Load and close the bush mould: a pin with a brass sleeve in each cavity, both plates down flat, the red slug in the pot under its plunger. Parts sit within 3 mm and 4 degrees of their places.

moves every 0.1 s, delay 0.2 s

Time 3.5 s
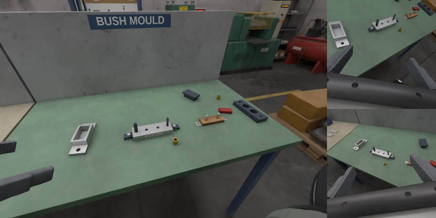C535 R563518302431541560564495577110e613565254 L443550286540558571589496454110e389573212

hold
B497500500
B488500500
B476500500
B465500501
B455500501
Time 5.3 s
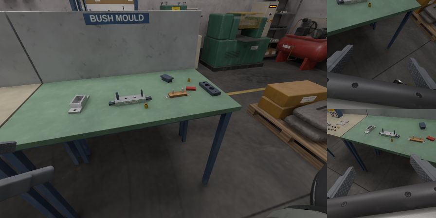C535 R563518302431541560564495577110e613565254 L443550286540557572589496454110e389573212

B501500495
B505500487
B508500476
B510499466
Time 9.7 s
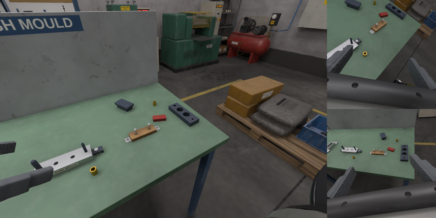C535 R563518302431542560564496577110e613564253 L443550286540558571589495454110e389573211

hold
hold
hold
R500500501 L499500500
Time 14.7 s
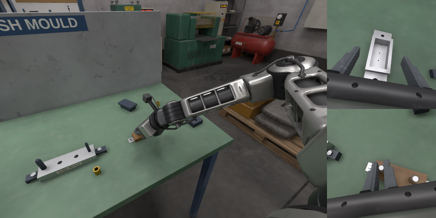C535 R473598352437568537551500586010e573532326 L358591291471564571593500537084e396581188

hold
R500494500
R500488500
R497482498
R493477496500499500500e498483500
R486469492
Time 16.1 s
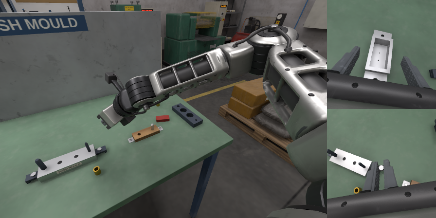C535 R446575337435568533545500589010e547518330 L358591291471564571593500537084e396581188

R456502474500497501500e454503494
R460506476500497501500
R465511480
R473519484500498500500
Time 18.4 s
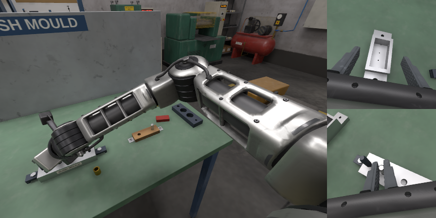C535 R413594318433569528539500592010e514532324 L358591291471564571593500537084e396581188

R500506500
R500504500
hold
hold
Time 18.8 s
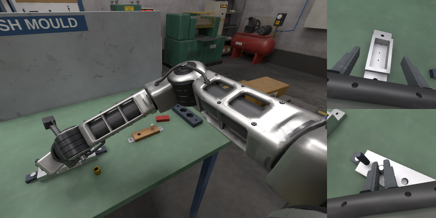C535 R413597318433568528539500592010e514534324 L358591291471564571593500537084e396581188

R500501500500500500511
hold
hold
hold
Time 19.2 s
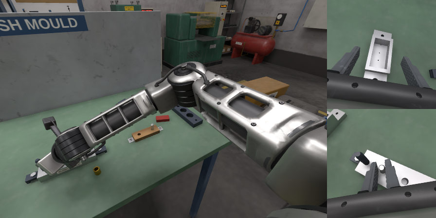C535 R413598318433568528539500592021e514534324 L358591291471564571593500537084e396581188

hold
hold
hold
R503495498
R508489497e505489503
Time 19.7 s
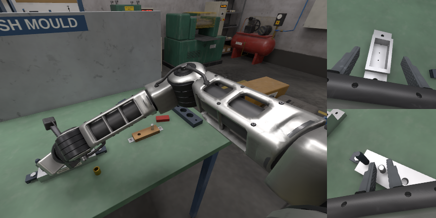C535 R413598318433568528539500592021e514534324 L358591291471564571593500537084e396581188

R514480496
R520473495
R526470502500501500500
R532473512e532478508
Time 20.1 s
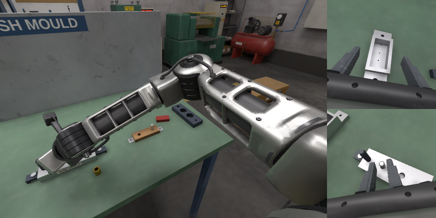C535 R419590316432568528539500592021e519528326 L358591291471564571593500537084e396581188

R538483520500502500500e539483508
R543493524500503500516e547491508
R545498526e548498505
R545499526500502499500e550498502
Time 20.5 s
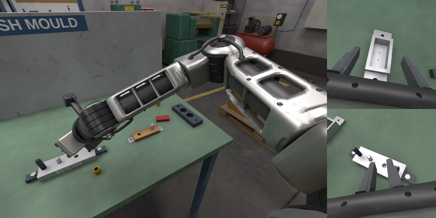C535 R436581324433568531542500591037e537521330 L358591291472564571593500537084e396581188

R545501526499503499500e548498498
R545501525499503500500e548498494
R545500525500502500500e549500491
R545500526500502500500e547501488
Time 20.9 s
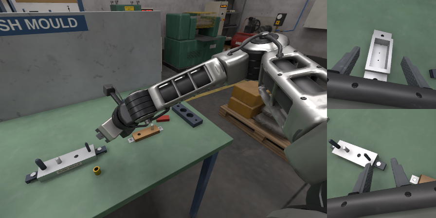C535 R456581335435568533545500589037e559520329 L358591291472564571593500537084e396581188

R544501526500502500500e543501485
R543502524500502500500e541501482
R539503522500502500500e534505483
R534506520500502500500e529511485
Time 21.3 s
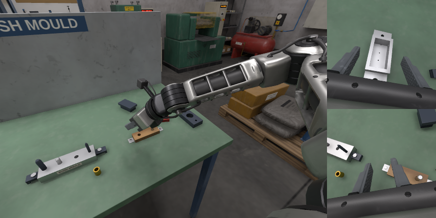C535 R476581347435568534547500588037e579521323 L358591291472564571593500537084e396581188

R531512518500502499500e523512487
R527516515500502499500
R518514510
R510512505
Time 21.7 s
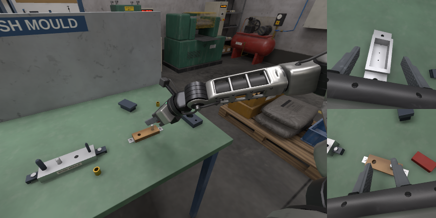C535 R490586355437568536550500587037e590526317 L358591291471564571593500537084e396581188

R504507502
R501502501
hold
hold
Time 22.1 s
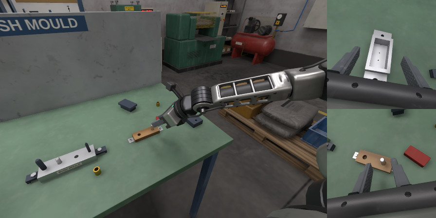C535 R492589356437568537550500586037e592527316 L358591291471564571593500537084e396581188

R497503502
R495506503
R492511504500501500500
R490514506
R490515506
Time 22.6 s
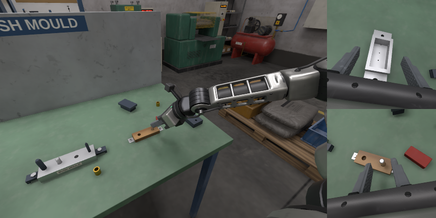C535 R490592357437568537551500586037e589528318 L358591291471564571593500537084e396581188

R491512505
R493509504
R495507503
R498504501
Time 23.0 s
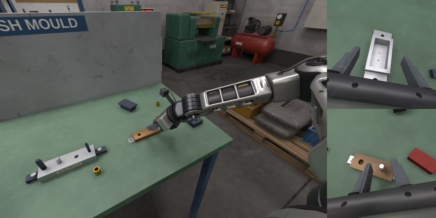C535 R486598360437568537551500586037e584530321 L358591291471564571593500537084e396581188

hold
R500500500
R500500500500500500462
hold
hold
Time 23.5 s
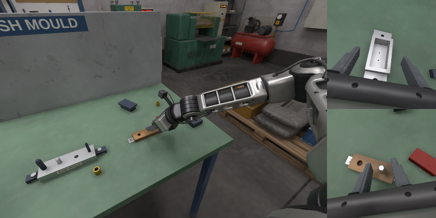C535 R486599360437568537551500586037e583531322 L358591291471564571593500537084e396581188

hold
hold
hold
R500494500
R499487500
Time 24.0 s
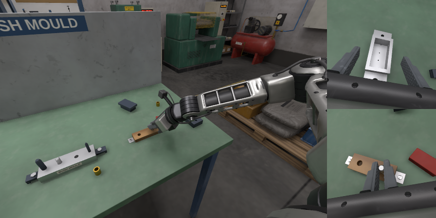C535 R486599360437568537551500586010e583531322 L358591291471564571593500537084e396581188

R497481498
R494476496
R486469493
R478464488e488485505
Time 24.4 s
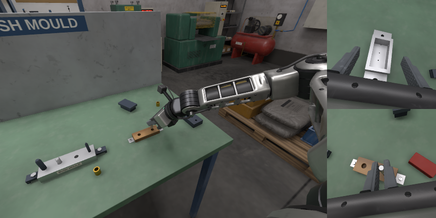C535 R484591359437568537551500586010e584528321 L358591291471564571593500537084e396581188

R469468482e479484509
R461476478e471486512
R457486476e462491514
R455493475e457495514
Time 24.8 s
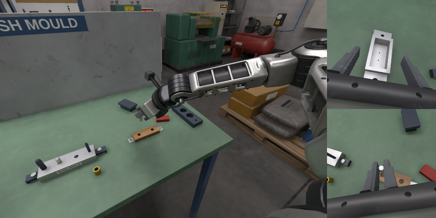C535 R471577352437568537551500586010e575521325 L358590291471564571593500537084e396581188

R454498474e453497512
R454499474e452500509
R455500474e450500505
R455500474e449500501
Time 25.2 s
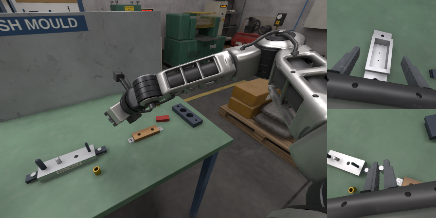C535 R451575340437569537551500586010e554520330 L358591291471564571593500537084e396581188

R456500474e452502498
R458500476e455503495
R466505481e463504494
R475512485e471507494
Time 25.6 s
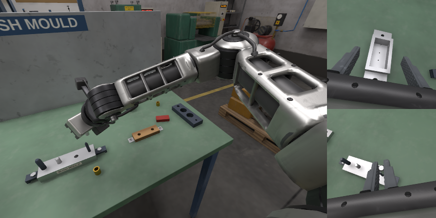C535 R431575329437569537551500586010e533520329 L358591291471564571593500537084e396581188

R485520491
R493525496
R498525499
R500523499
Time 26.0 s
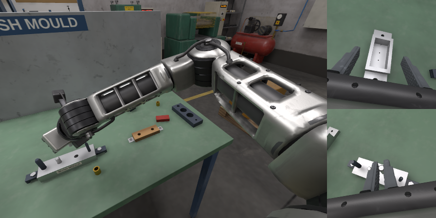C535 R423585324437569537551500586010e523525327 L358590291471564571593500537084e396581188

R500515500
R500508500
R500504500
R500503500
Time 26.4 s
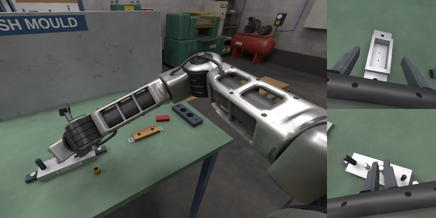C535 R423590324437568537551500586010e522530327 L358590291471564571593500537084e396581188

hold
hold
R501500500
hold
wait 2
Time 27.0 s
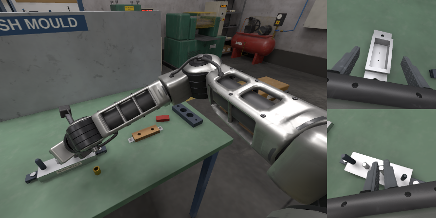C535 R424591324437568537551500586010e522531327 L358590291471564571593500537084e396581188

R500502500
R500505501
R500507500e499501500
R500507500
R500507500
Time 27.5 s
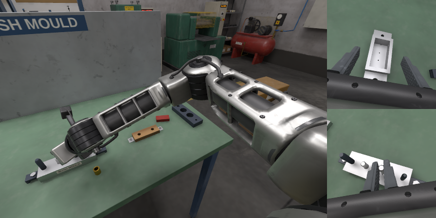C535 R424594324437569537551500586010e522532327 L358591291471564571593500537084e396581188

R501509500
R500508500
R500506500
R500504500
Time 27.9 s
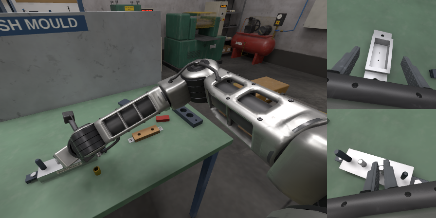C535 R424597324437569537551500586010e522534327 L358591291471564571593500537084e396581188

hold
R500501500
hold
R500501500500500500511
hold
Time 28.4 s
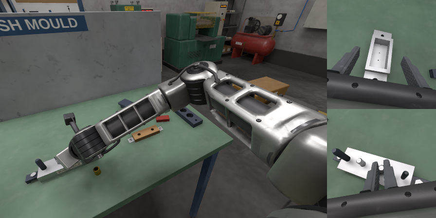C535 R424598324437568537551500586015e522535327 L358591291471564571593500537084e396581188

hold
hold
R503495498
R507488496
R513479493
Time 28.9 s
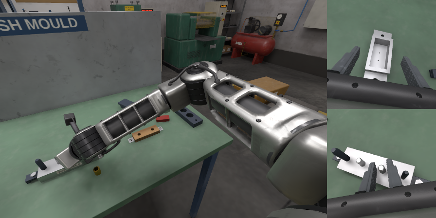C535 R424598324437568537551500586021e522535327 L358591291471564571593500537084e396581188

R519474490500498500500e515479504
R522480489500492500500
R524490490500487501524
R526497490501483502500
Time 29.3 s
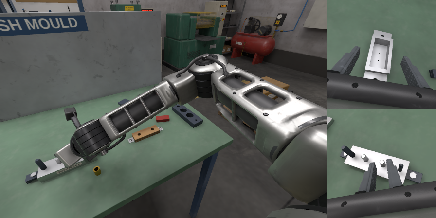C535 R430589321436568535548500588021e530528329 L358591291471564571593500537084e396581188

R525499490501482502500
R524502491500483501500
R523506491500484501500
R520510492500486502500
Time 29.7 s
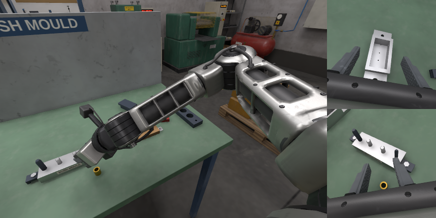C535 R442588316427566519525500597045e546526331 L358591291471564571593500537084e396582188

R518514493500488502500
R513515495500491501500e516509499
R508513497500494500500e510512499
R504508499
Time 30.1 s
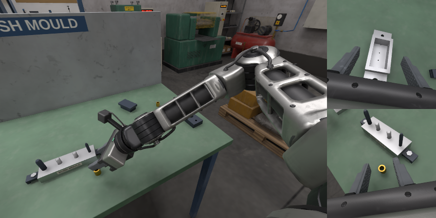C535 R451592313423564504505500600045e556529331 L358591291471564571593500537084e396581188

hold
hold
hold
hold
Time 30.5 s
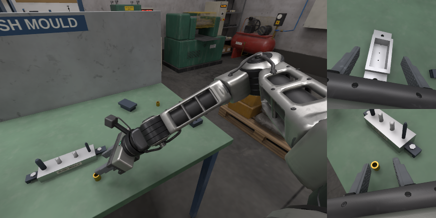C535 R452595312423564501501500600045e558531330 L358591291471564571593500537084e396581188

R503500494500498499500
R507500488500496498500
R511500479500494497500
R513500473500492497500
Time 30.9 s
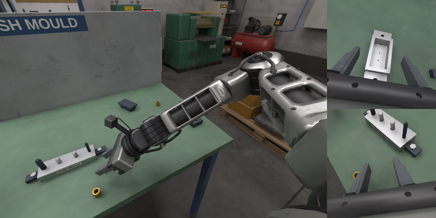C535 R453595310424565499499500600045e558529330 L358591291471564571593500537084e396581188

R508500477500493497500
R501500484500495498500e497502501
Re499503501
R500501498
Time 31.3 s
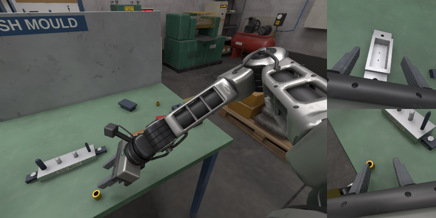C535 R457595301427568492489500599045e558528330 L358591291471564571593500537084e396581188

hold
R500500500
R500500499
R504500495
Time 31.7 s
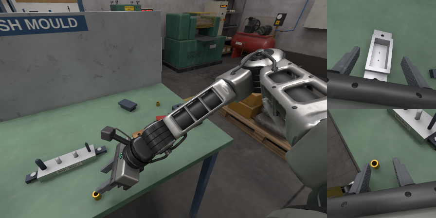C535 R457595299428568491488500599045e558529330 L358591291471564571593500537084e396581188

R507500491
R505499490
R501499490
R499500493
